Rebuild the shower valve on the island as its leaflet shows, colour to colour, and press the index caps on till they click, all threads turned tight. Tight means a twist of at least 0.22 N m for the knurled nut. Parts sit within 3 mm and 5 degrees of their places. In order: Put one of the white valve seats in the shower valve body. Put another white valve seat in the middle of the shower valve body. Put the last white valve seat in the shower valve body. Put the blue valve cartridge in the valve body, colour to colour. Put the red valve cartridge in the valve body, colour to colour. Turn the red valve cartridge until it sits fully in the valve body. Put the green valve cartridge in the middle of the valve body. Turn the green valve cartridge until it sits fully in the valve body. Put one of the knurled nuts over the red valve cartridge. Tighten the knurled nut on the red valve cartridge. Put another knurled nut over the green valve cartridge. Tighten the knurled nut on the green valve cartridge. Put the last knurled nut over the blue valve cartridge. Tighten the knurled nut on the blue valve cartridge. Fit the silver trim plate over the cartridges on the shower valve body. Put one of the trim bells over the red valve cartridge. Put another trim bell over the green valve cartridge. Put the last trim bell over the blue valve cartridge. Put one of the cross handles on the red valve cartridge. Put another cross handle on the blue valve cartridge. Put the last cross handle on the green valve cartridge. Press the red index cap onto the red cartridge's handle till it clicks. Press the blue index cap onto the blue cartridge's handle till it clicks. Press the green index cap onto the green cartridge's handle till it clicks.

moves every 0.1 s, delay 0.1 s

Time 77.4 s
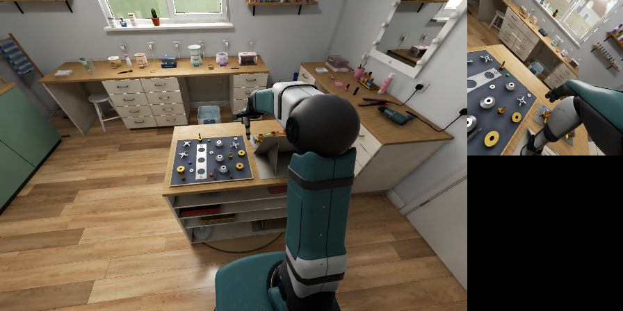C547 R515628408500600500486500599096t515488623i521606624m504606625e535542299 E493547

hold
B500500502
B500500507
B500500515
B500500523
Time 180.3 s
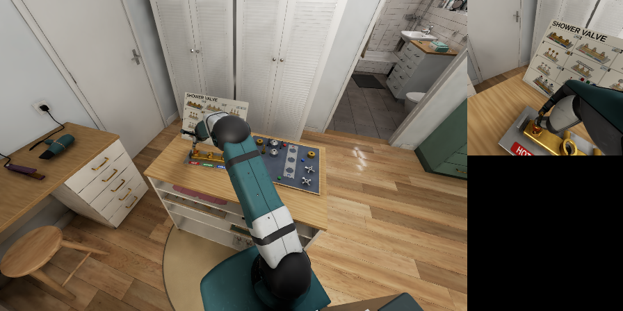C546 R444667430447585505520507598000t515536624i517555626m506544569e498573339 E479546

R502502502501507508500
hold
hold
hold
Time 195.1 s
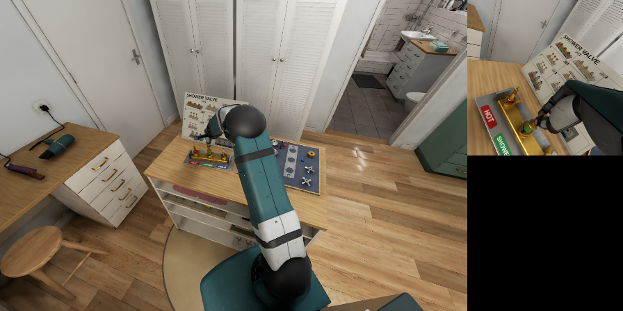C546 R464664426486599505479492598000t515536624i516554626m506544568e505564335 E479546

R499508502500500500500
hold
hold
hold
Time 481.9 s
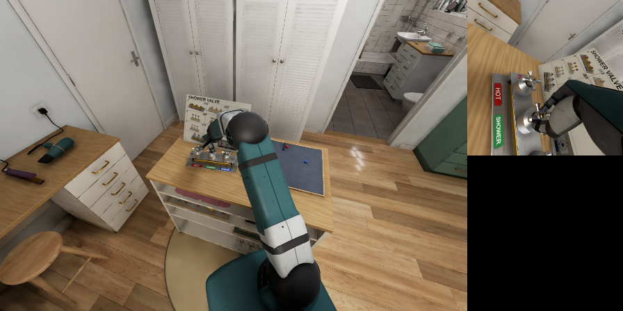C545 R469667423510599507448500585010t516529624i515564625m507544566e507567334 E484546

Rt500499500i500499500
R500502503499500500500t500498500i500502500
R500500503t500497500i500503500
R501488503
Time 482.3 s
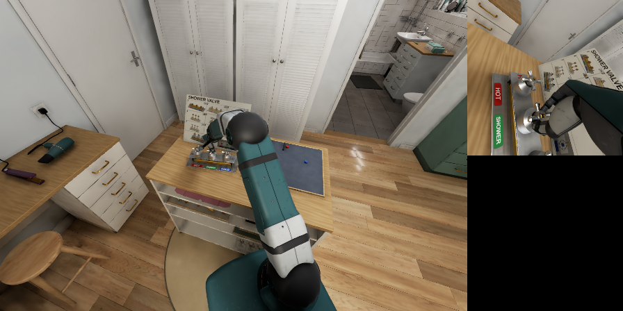C545 R469667423511599506448500585013t515526624i515565626m507544566e507567334 E484546

R504474504500501500500t500499500i500501500
R519467508500504501500i500501500m500500502
R537468513499508501500m500498504
R553485517499511501500m500498504
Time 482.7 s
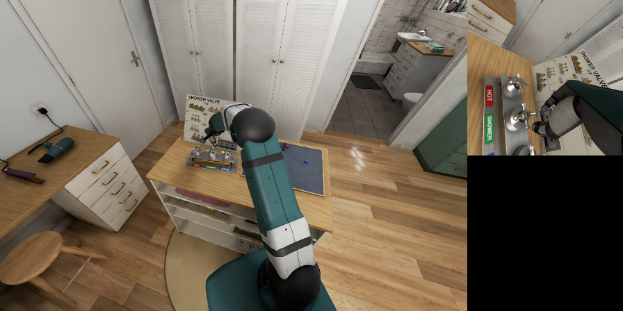C545 R477654425510599505454500589015t515526624i515567626m507543568e513561331 E484546

R563504519499513501500m500499504
R566513520499514502500
R567515520500515502500
R567514520500514501500m500501502
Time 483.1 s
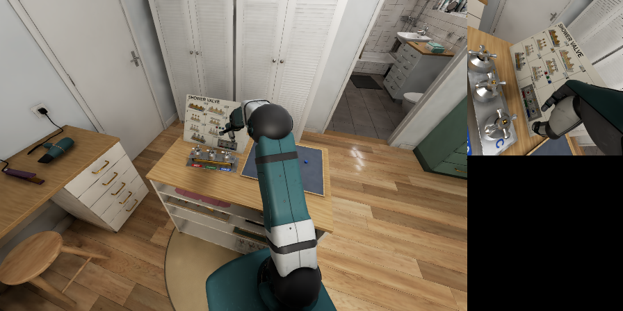C545 R508658434507600502476500597014t515526624i515568626m507542572e523562334 E484546

R567514520500514501500
R567514520500514501500
R566515520500514501500m499501501
R565514520500514501500m499501501
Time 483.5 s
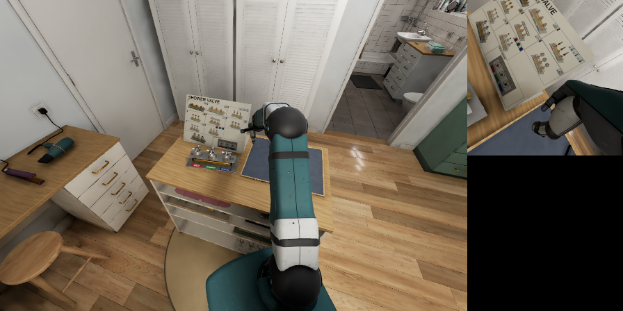C545 R534662441505600500494500600015t515526624i515568626m507543573e534569340 E484546

R565514520500513501500
R565514520500513501500
R564515521500513501500
R562515520501512501500
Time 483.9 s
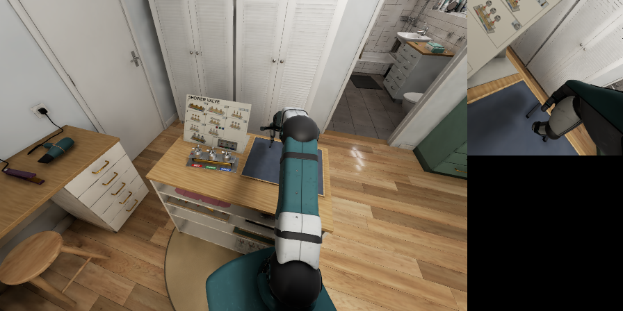C545 R563668448502600499513501599015t515526624i515568626m506543574e546580346 E484546

R559514520501511500500
R547511517501509500500
R532508514500507500500
R515505510
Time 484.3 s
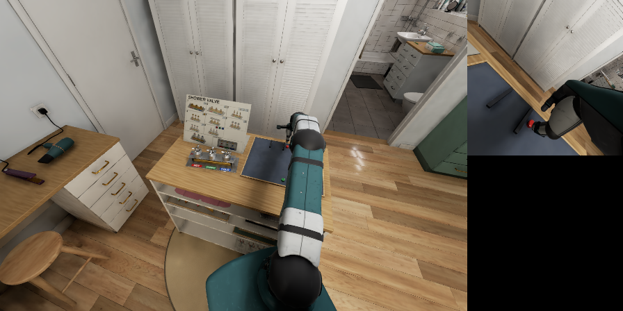C545 R585672454500600499527501596015t515526624i515568626m506543574e556594349 E484546

hold
hold
hold
hold
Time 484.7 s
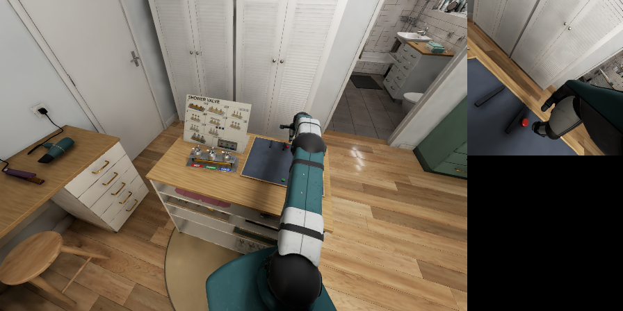C545 R587673454500600500527500596015t515526624i515568626m506543574e557595349 E484546

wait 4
R494502506
R492502507500501500500
R491502508
R492502508
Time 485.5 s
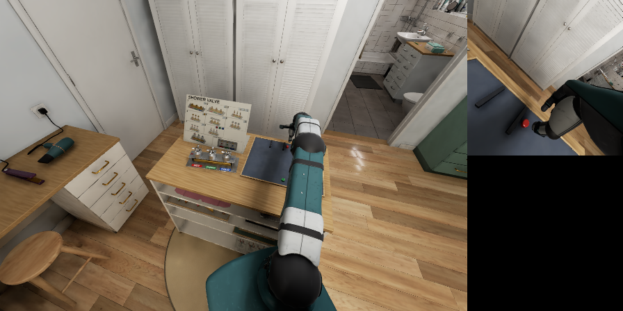C545 R586673455500600500527500596015t515526624i515568626m506543574e556595350 E484546

hold
hold
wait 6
R496512505
R496522504
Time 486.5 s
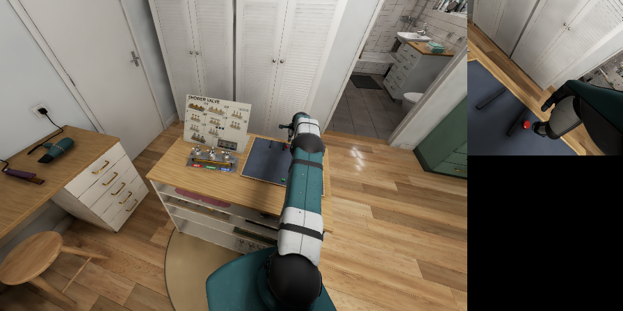C545 R585674455500600500527500596015t515526624i515568626m506543574e556596350 E484546

R496529504
R496531505
R495526505
R495518506
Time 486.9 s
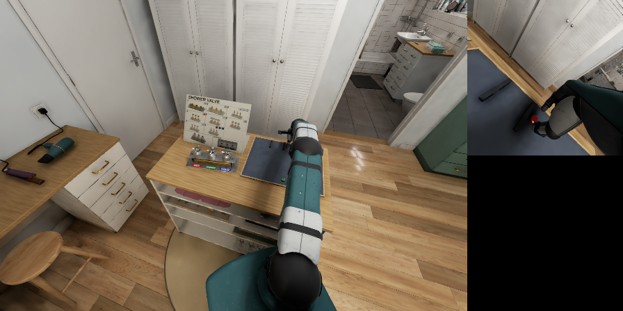C545 R586685454500600500527501596015t515526624i515568626m506543574e557603351 E484546

R495510506
hold
hold
hold
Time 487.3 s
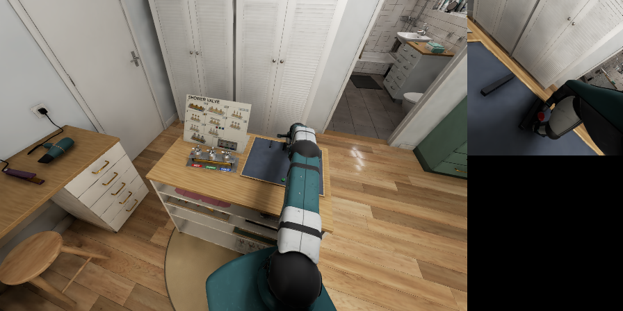C545 R586688454500600500527500596015t515526624i515568626m506543574e557604352 E484546

Rt500505500i500494500
hold
Rt500505500i500493500
Rt500504500i501493500
Rt500504500i501493500
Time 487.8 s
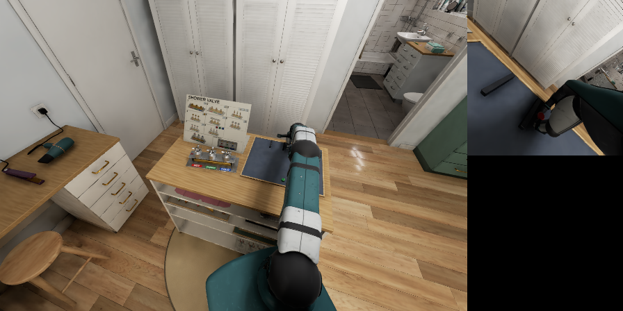C545 R586688454500600500527500596007t516530625i516561626m506543574e557604352 E484546

Rt500501500i501496499
Rt500506498i501493497m500500499
Rt501510497i501490496m500500497
R495496505i501492497
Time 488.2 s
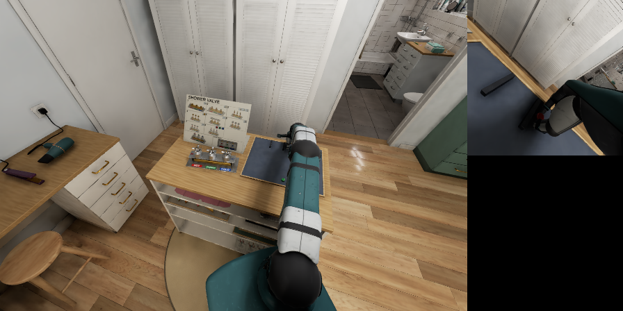C545 R586688454500600500527500596006t515530625i516559626m506544573e557604352 E484546

R494484505t501511497i501491497m500500497
R483474504500499499500m500500497
R465471500500496499500m500500497
R448474496499494499500
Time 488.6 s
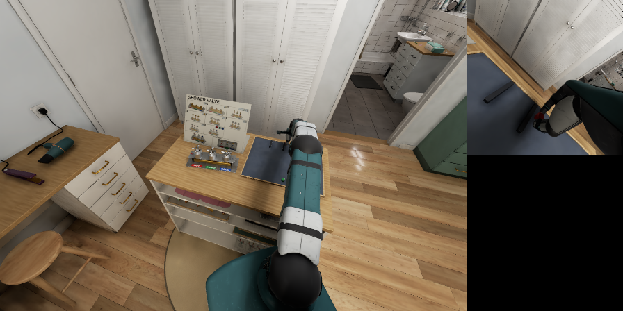C545 R579678453500600501524499597005t516531624i516559626m506544569e554593350 E484546

R438482494499493500500m500500497
R433488493499492500500
R431490492499491500500
R431489492499491500500m500500497
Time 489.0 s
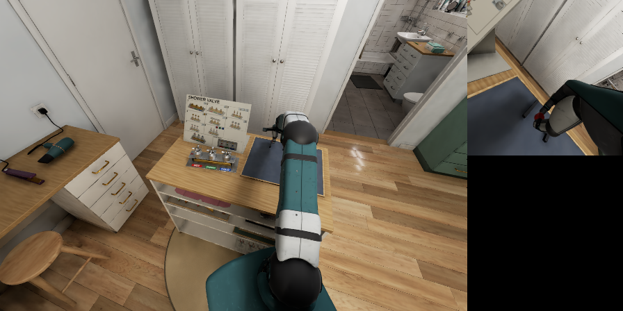C545 R550670448500600500510500599006t516531624i516559626m506544567e543579346 E484546

R431489492499490500500
R431489492500490500500
R431490491500490500500m500501498
R432490490499490500500
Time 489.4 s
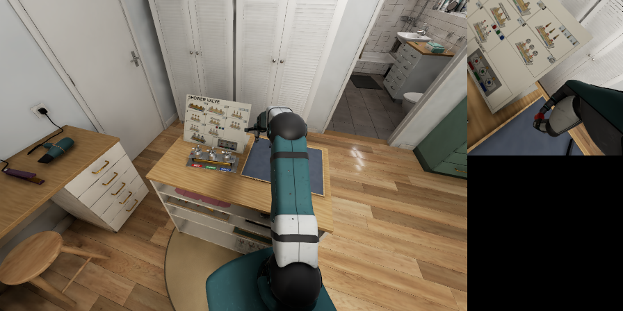C545 R526665443500600501497499600006t516531624i516559626m506544564e531572342 E484546

R432489491499490500500
R432489491499490500500
R432489490499490500500
R433490490500490500500
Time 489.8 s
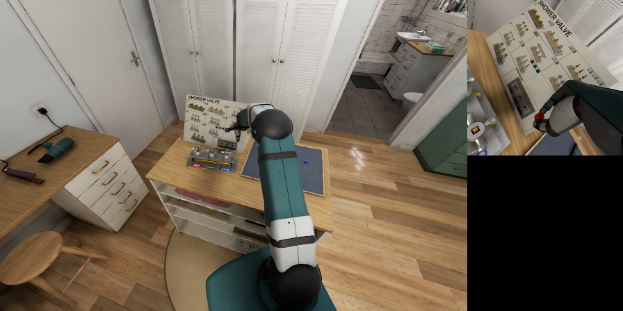C545 R498659438500600500481500598006t516531624i516559626m506545563e520568338 E484546

R434490490500490500500
R434489490500490500500
R434488490500490501500
R435491490499490500500
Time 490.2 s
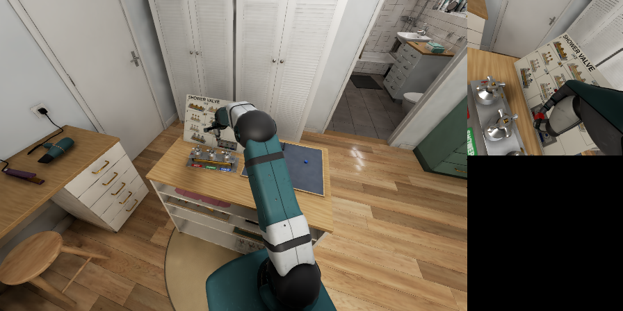C545 R467653431500600500464500593006t516531624i516559626m506545563e510568335 E484546

R437494491500490500500
R447502493500492501500
R464511496500495501500
R481514499500497501500
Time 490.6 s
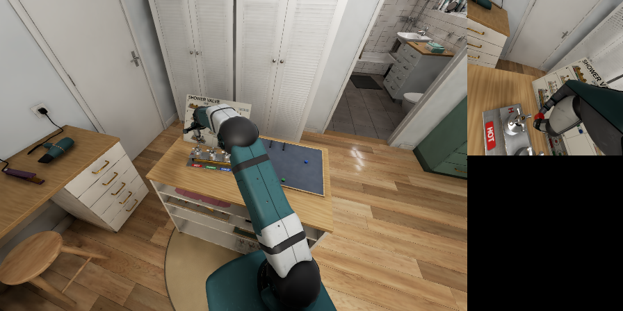C545 R449654428500600500455500589006t516531624i516559626m506545563e501572335 E484546

R493508502
hold
hold
hold
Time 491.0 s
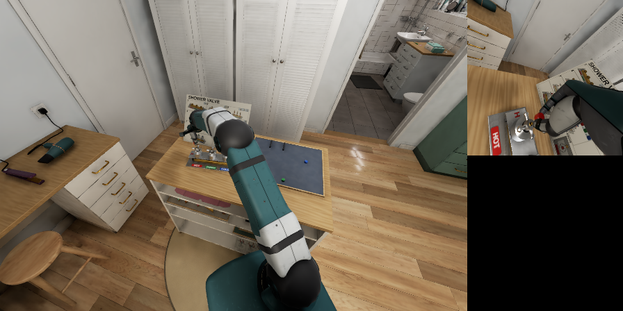C545 R447656427500600500454500589006t516531624i516559626m506545563e500573335 E484546

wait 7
R502501503
R504501502
R505501502
R504501503
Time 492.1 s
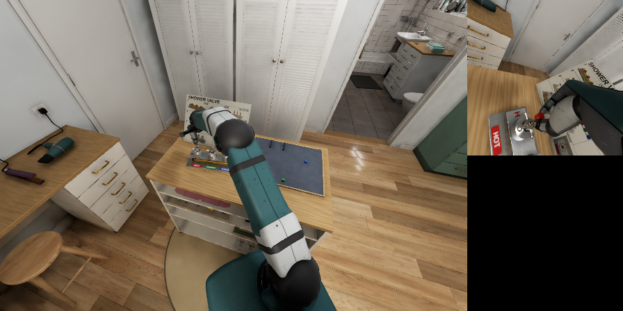C545 R447656427500600500455500589006t516531624i516559626m506545563e500572335 E484546

hold
R501502504499500500500
hold
hold
